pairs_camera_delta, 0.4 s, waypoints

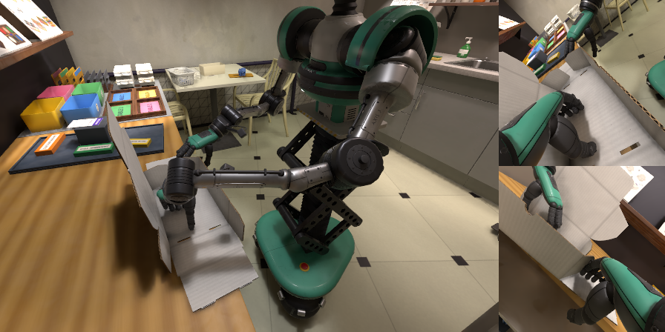R -190 4 802, -31 88 35, -74 1 -68, 69, tips 15 5 124, 21 89 125, 4 88 125, -13 89 122, -27 91 109. L -167 129 614, -2 83 56, 48 50 -72, 67, tips 15 -6 124, 22 -88 125, 4 -88 125, -13 -88 122, -27 -90 109. Base. Camera 1291, 0 -82 -57

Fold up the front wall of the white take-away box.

R: position x=+0 y=-2 z=-18 rotation rx=+2.6 ry=+0.8 rz=-3.9 grip=-21 thumb thumb_x=+1 thumb_y=+19 thumb_z=-1 index index_x=+0 index_y=-11 index_z=+0 middle middle_x=+0 middle_y=-6 middle_z=+0 ring ring_x=+0 ring_y=-5 ring_z=+0 little little_x=+0 little_y=-4 little_z=+0 | L: position x=+4 y=+17 z=+10 rotation rx=+0.2 ry=+0.5 rz=-1.2 grip=-15 thumb thumb_x=+4 thumb_y=-5 thumb_z=+1 index index_x=+0 index_y=-1 index_z=+0 middle middle_x=-1 middle_y=+2 middle_z=+1 ring ring_x=+0 ring_y=+0 ring_z=+0 little little_x=+0 little_y=+0 little_z=+0 | base forward=+0 left=+0 turn_left=+0.0
